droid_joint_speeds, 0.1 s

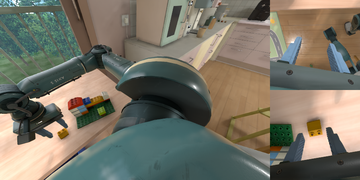R joints 85 36 -88 109 -94 90 100, 415 -113 50, -1 0 -100, 45 89 0, 46. L joints 123 47 -102 112 115 -93 22, 392 186 221, 0 0 -100, -66 -75 0, 54. Torso joints 249. Base. Head -71 45. Camera 56 -77 439, 23 -67 -71, -95 -32 0

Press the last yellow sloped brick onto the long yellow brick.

[-0.09, 0.00, -0.05, -0.02, -0.10, -0.08, -0.01, 0.58, 0.00, 0.00, 0.00, 0.00, 0.00, 0.00, 0.00, 0.51, 0.000, 0.000, 0.000, 0.00, 0.00, 0.00]
